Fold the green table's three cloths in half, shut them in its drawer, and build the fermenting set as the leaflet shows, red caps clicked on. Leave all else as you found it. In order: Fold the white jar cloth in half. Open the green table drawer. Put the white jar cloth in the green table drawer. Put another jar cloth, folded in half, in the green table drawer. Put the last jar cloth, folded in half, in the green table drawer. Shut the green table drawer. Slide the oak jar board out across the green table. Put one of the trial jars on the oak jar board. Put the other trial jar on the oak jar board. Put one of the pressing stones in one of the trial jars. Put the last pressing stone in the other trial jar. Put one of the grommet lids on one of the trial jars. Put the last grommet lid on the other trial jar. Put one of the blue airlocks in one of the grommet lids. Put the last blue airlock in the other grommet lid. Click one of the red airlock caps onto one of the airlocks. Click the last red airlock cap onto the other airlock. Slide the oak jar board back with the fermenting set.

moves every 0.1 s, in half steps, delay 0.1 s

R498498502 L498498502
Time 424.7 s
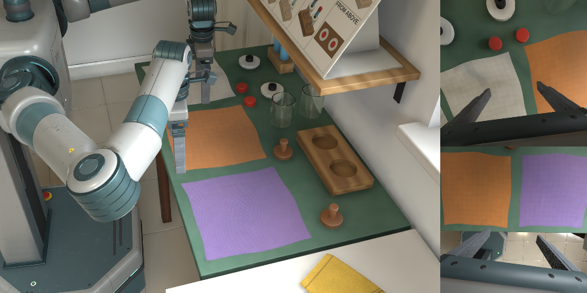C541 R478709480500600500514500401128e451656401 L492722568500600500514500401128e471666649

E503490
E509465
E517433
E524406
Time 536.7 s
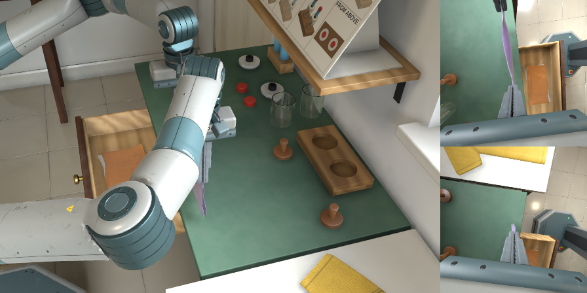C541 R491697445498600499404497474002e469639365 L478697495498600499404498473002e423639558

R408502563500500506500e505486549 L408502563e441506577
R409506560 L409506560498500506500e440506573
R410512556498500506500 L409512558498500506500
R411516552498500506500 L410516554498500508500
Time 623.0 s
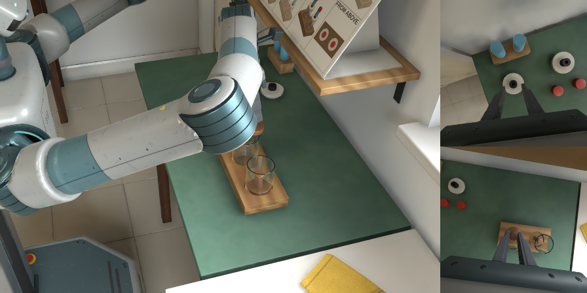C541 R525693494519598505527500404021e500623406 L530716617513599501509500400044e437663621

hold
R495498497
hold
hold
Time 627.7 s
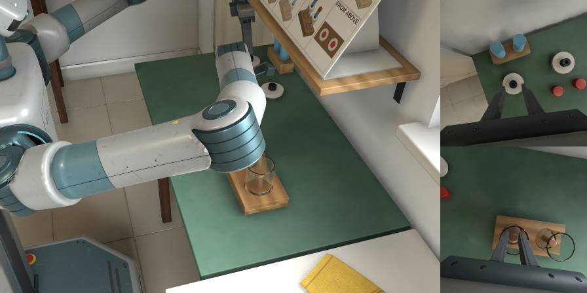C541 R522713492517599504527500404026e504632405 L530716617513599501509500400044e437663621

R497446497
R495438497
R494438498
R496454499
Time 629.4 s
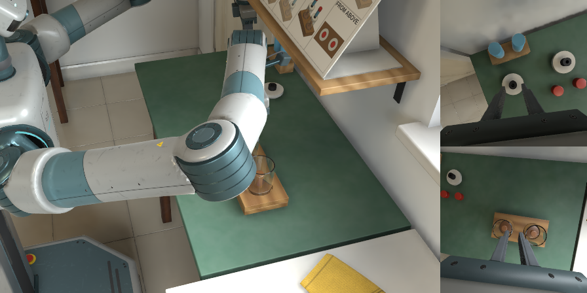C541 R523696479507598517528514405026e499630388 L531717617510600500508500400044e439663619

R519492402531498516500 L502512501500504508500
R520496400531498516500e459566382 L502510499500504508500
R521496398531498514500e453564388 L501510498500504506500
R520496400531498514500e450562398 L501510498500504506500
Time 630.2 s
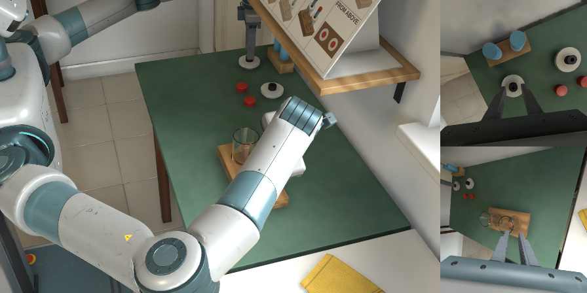C541 R530694448490586549525550417026e485650350 L532721617501600500503500400041e446664614

R516510424526498511500 L498516501
R514510429524500510500 L498518501
R514510429524500510500e471532468 L498518501
R513510433522500510500 L498518499
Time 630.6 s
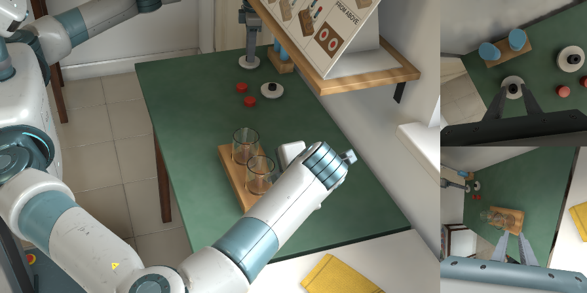C541 R533696436484577561522563426026e479658342 L532724617500600500502500400041e447665613

R509508451516500508500
R505504472
R501500490504500501500
hold
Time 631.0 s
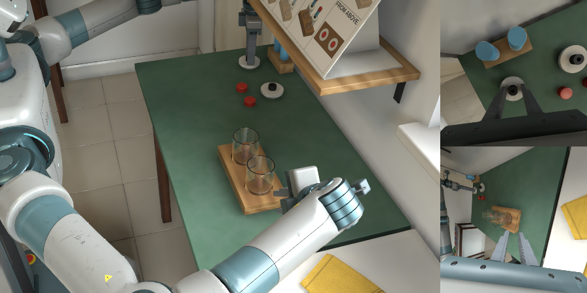C541 R535697428481571568519571432026e476662338 L532726617500600500502500400041e447667613

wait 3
L498498501
L497500503
R497498503
hold
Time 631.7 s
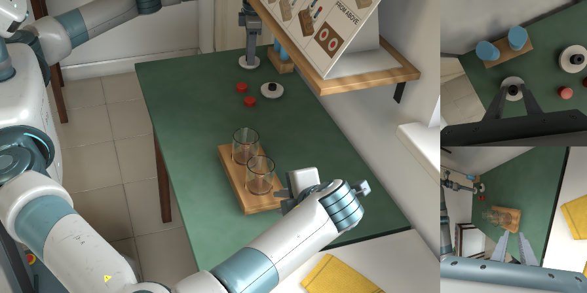C541 R535697428481571568519571432026e475662338 L532726617500600500502500400041e447667613

hold
hold
hold
L496498499500500500460
hold
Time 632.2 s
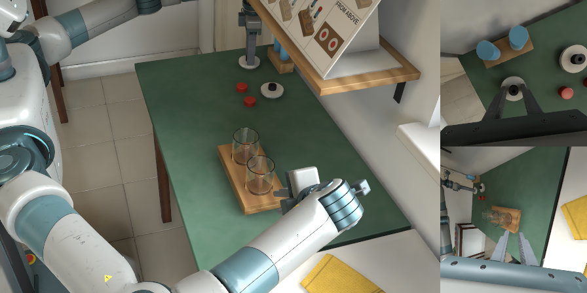C541 R535697428481571568519571432026e476662338 L532727618500600500502500400041e447667613

hold
hold
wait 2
L496488501
L496478501
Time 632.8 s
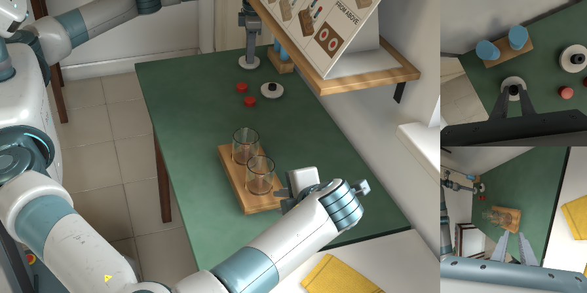C541 R535697428481571568519571432026e476662338 L532726618500600500502500400024e447667613

L494468500
L490464497
L471454490e482476514
L453444482e464474528
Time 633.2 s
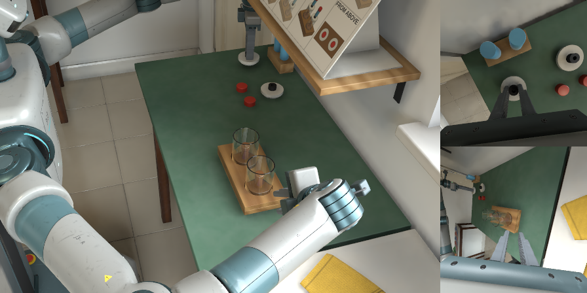C541 R535697428481571568519571432026e476662338 L530721617500600500502500400024e446664614

L436434475e451468537
L429430471
L427428471
L426430466
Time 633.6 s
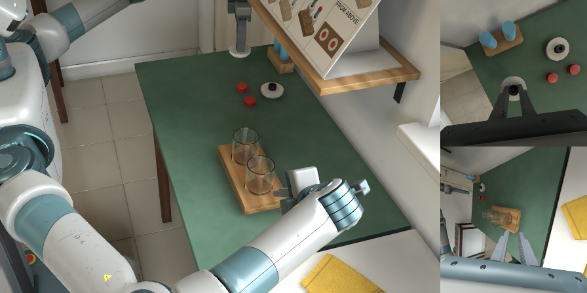C541 R535697428481571568519571432026e475662338 L522712614501600501502501400024e439660619

L426440450
L429450432
L431458416
L431460408e475476510
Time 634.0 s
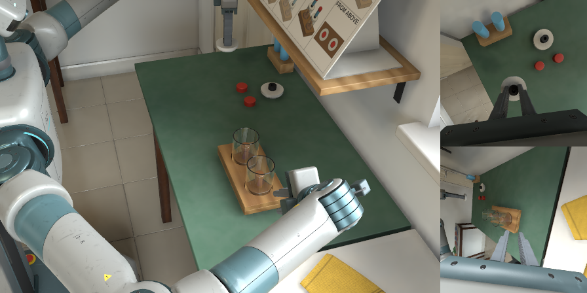C541 R535697428481571568519571432026e476662338 L511703605501600501502501400024e431657624

L430462405e476462506
L435464402e481458501
L455472389e510464486
L481480375
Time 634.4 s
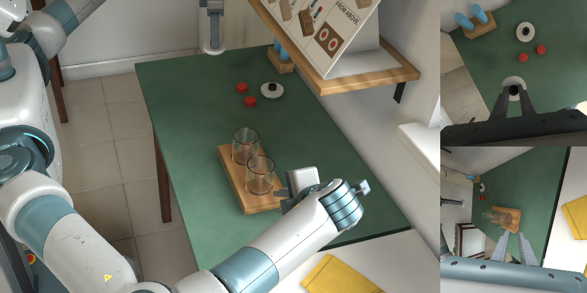C541 R535697428481571568519571432026e476662338 L501697590501600501502501400024e426652626

R498498499 L501488364
L510490358
L512492358
L514492359e575478435
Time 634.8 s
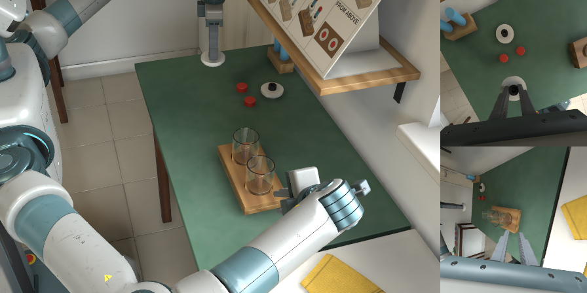C541 R535697428481571568519571432026e476662338 L501695569500600501502501400024e434648620

L520494361498502499500e579478426
L528496361498506499500e581480418
L532498362498508499500e584484408
L534500362498510499500e581488403
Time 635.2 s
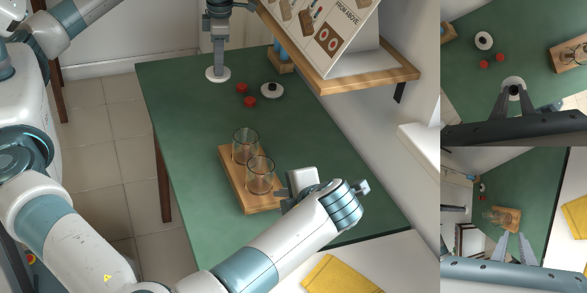C541 R535697428481571568519571432026e476662338 L505695547500600500501500400024e446644609

L536498363498508499500e578490399
L536498363499510498500e576490392
L536498363499508498500e571492388
L536500363499508498500e565494385
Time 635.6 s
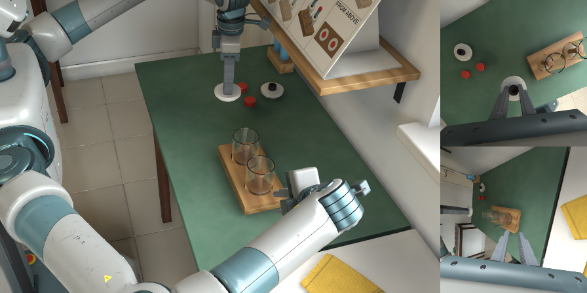C541 R535697428481571568519571432026e476662338 L511695525499600500496500400024e459642593

L535500365501508498500
L535500365501510498500
L536500363499510498500
L536500363498510499500
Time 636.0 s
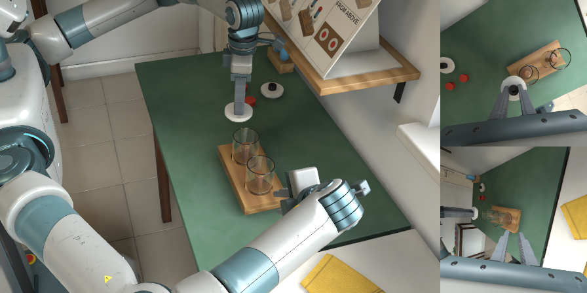C541 R535697428481571568519571432026e476662338 L517695503499600501491500400024e469640575

L536500363498510499500e536500361
L534500368499508498500
L528504392499508498500
L521506419
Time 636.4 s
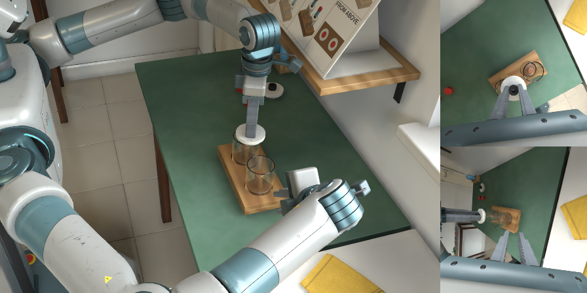C541 R535697428481571568519571432026e476662338 L524695479499600500485500401024e476640548

L516510438499504498500
L512512447501504498500
L511512449501504498500
L510512453500504500500
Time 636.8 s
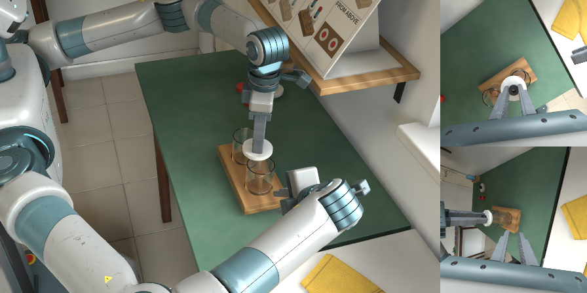C541 R535697428481571568519571432026e476662338 L527697470500600500483500401024e477642540

L507508467
hold
hold
hold
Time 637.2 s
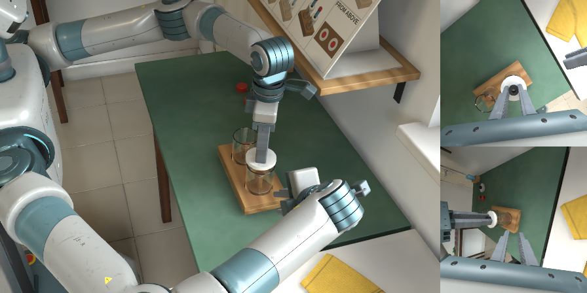C541 R535697428481571568519571432026e476662338 L528699465499600500482500402024e478643533

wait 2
L498502501
L499506502
L499508502
L499508502
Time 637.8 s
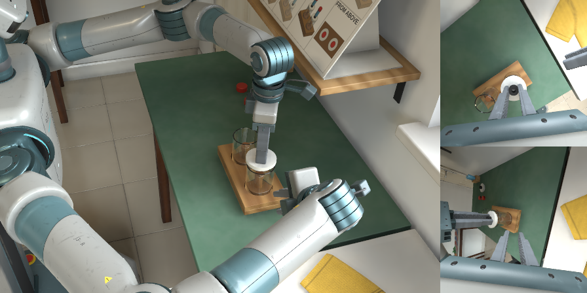C541 R535697428481571568519571432026e476662338 L528699465499600500482500402024e478644533

L498506501
L498504501501500498500
L498500501
hold
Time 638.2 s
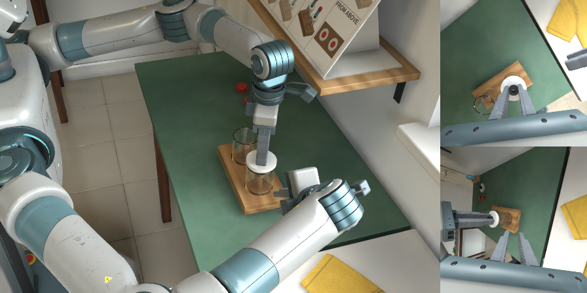C541 R535697428481571568519571432026e476662338 L528701465500600500482500402024e478644533

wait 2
L498502501
L498506501
hold
L498506501
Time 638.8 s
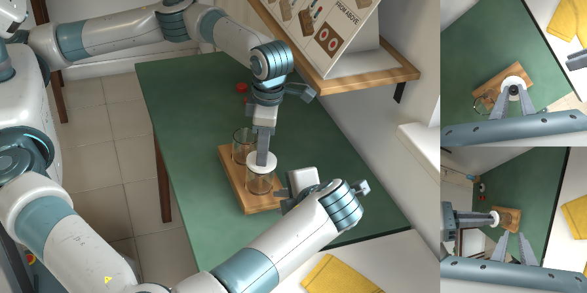C541 R535697428481571568519571432026e476662338 L528701465500600500482500402024e478645533

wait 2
L495504503
L493502502
L493500502
hold
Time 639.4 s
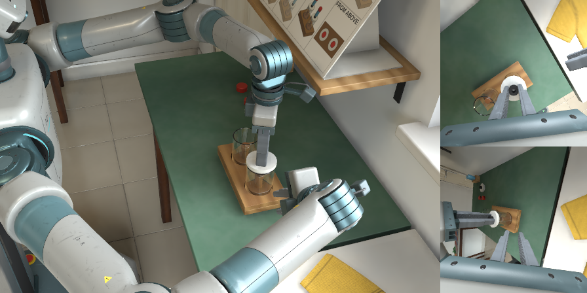C541 R535697428481571568519571432026e476662338 L528702465500600500482500402024e478645534

hold
hold
hold
hold
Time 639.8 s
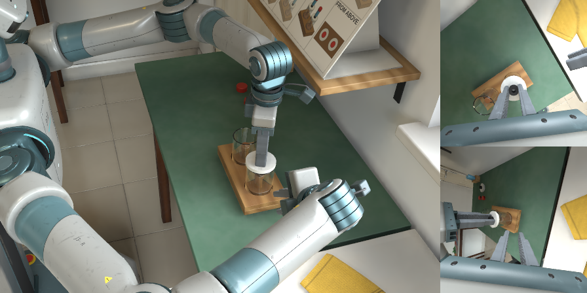C541 R535697428481571568519571432026e476662338 L528701465500600500482500402024e478645534

L497496503
hold
hold
L497500503
L498504501
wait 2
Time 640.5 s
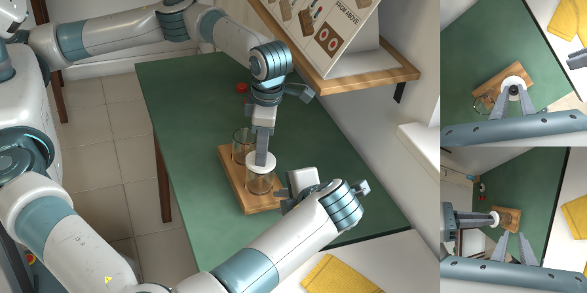C541 R535697428481571568519571432026e476662338 L528701465500600500482500402024e478645534

hold
hold
L495502503
L495506503
hold
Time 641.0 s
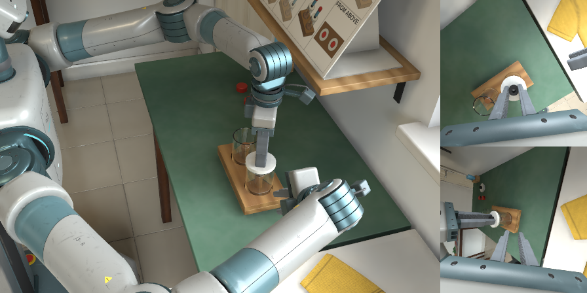C541 R535697428481571568519571432026e476662338 L528702465500600500482500402024e479645534

hold
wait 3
L498504501
L498508501e501502496
hold
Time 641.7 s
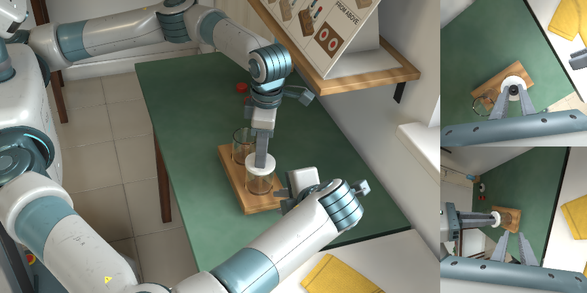C541 R535697428481571568519571432026e476662338 L528703465500600500482500402024e479646535

hold
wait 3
L498514501
L498518501
hold
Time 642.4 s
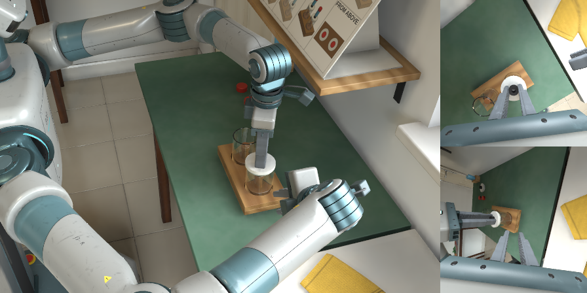C541 R535697428481571568519571432026e476662338 L528703465500600500482500402024e479645534

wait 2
L498514501
L497508503
L495502503
L495498503
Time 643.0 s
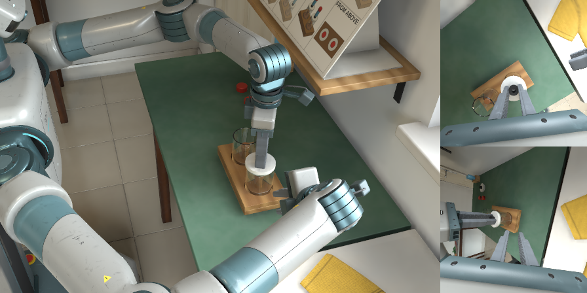C541 R535697428481571568519571432026e476662338 L528703465500600500482500402024e479645534

L495496503
hold
hold
hold
hold
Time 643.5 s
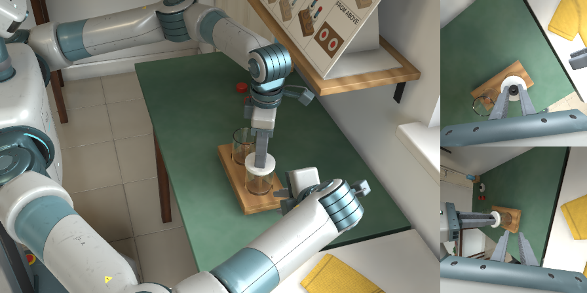C541 R535697428481571568519571432026e476662338 L528703466500600500482500402024e478645535

L498498501
L498496501
L498492501
hold
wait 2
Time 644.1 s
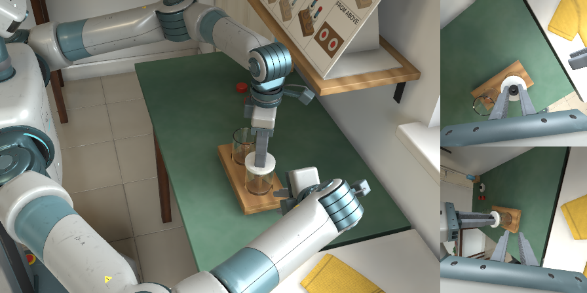C541 R535697428481571568519571432026e476662338 L528702466500600500482500402024e478645535

L498496501
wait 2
L498494501
L498492501
L498490501
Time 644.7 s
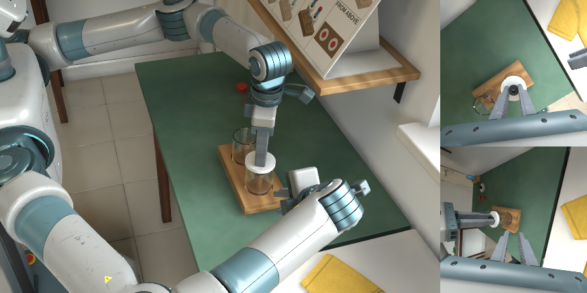C541 R535697428481571568519571432026e476662338 L528702466500600500482500402024e478644535

L496488501
hold
hold
hold
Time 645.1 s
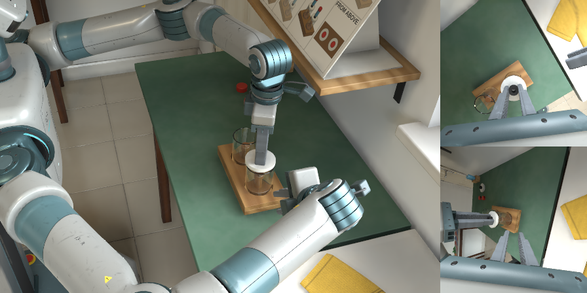C541 R535697428481571568519571432026e476662338 L528700465500600500482500402024e478644534

hold
L498500501
L498504501
L498508501
L497508503
L497506503
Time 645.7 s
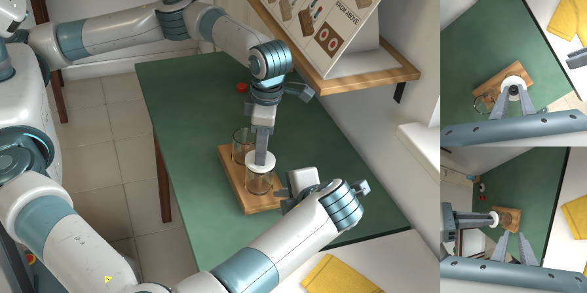C541 R535697428481571568519571432026e476662338 L528701465500600500482500402024e478644534

hold
hold
L499504502
L500500500
hold
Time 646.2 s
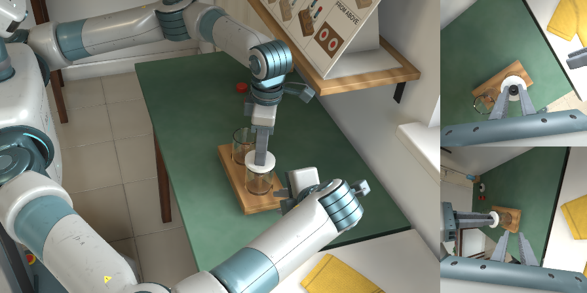C541 R535697428481571568519571432026e476662338 L528701465500600500482500402024e478644534

hold
hold
hold
hold
L498500501
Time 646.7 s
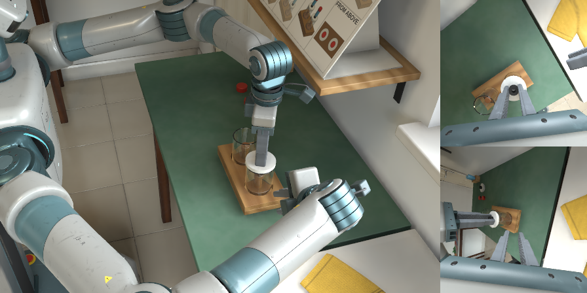C541 R535697428481571568519571432026e476662338 L528701465500600500482500402024e478644534

L498502501
hold
hold
hold
hold
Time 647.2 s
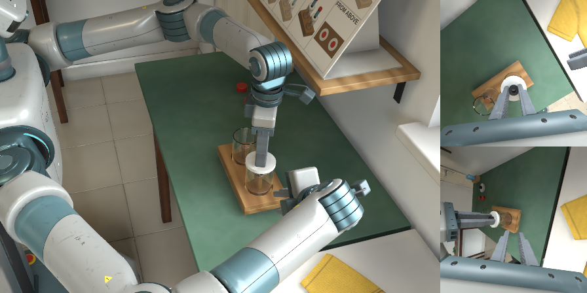C541 R535697428481571568519571432026e476662338 L528702465500600500482500402024e478645534

L497504503
L497508503
L498512501
L498512501
L498514501
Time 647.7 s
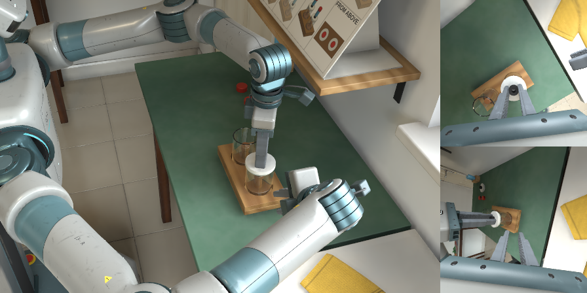C541 R535697428481571568519571432026e476662338 L528703465500600500482500402024e479645535

L498518501
hold
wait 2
L498524501
L498528501
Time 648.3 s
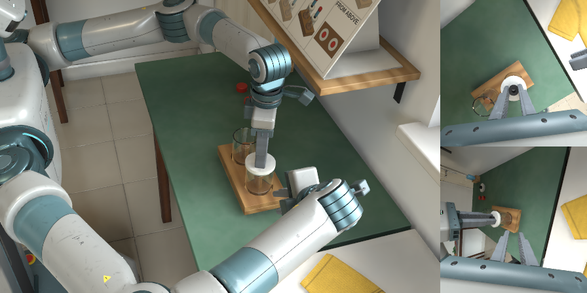C541 R535697428481571568519571432026e476662338 L528703465500600500482500402024e479646535

L498534501
L498538501
hold
hold
hold
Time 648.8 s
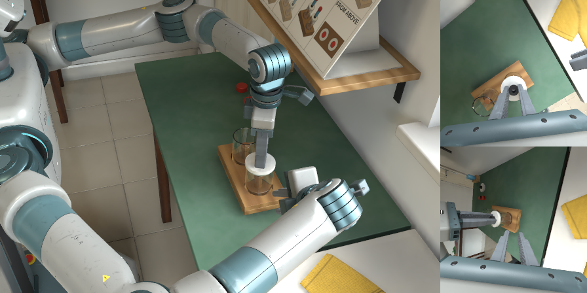C541 R534697428482571568519571432026e476662338 L528703466501600500482500402024e479646534

L498530501
L498522501
L498514501
L498506501
L498498501e500496494
L498492501e497492495
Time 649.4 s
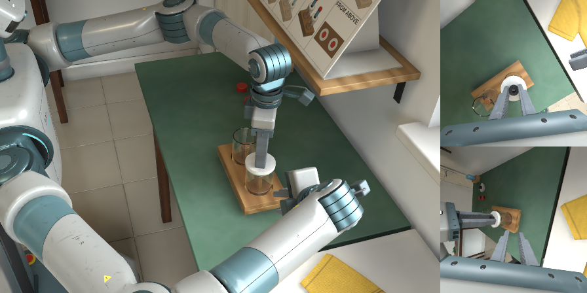C541 R535697428481571568519571432026e476662338 L528703465500600500482500402024e479646534

L498490501
L496490501
hold
hold
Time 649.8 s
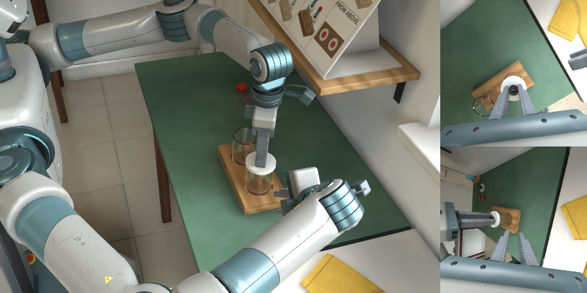C541 R535697428481571568519571432026e476662338 L528702465500600500482500402024e478644534

hold
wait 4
L499500502
hold
hold
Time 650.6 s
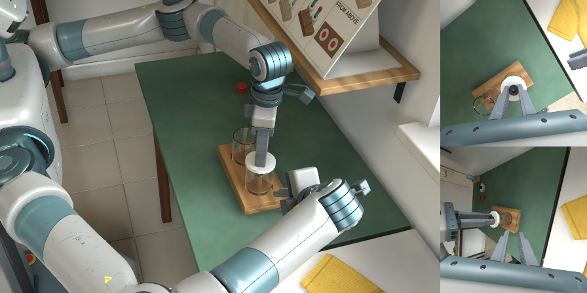C541 R535697428481571568519571432026e476662338 L528702465500600500482500402024e478644534

L498498501
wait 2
L496500501
L496504501
L498506501
L498508501
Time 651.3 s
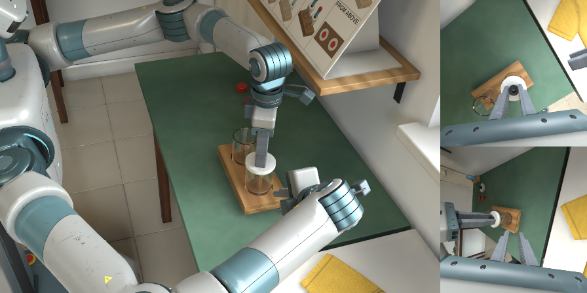C541 R535697428481571568519571432026e476662338 L528703465500600500482500402024e478645534

hold
hold
L498502501500500500516
hold
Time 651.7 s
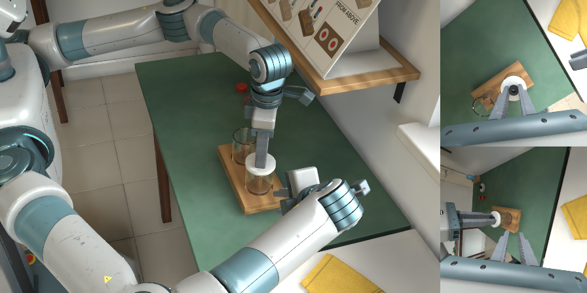C541 R535697428481571568519571432026e476662338 L528703465500600500482500402029e478645534

hold
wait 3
L498488501
L497474503
L497460503
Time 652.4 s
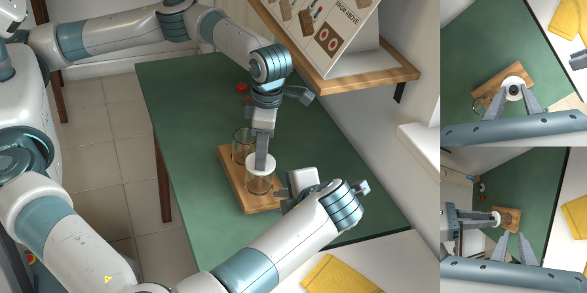C541 R535697428481571568519571432026e476662338 L528703465500600500482500402040e478645534

L496454509
L487462536499502498500
L478476569499504498500e493486575
L470488598499506498500e489488607
